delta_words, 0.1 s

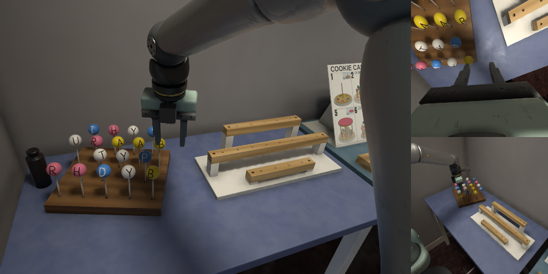R -61 331 518, -1 99 12, 100 1 0, 45. Base. Camera 543, 3 52 85, 100 -6 0

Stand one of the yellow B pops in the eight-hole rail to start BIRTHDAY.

R left 31 down 18 near 9 cw 8 tipleft 1
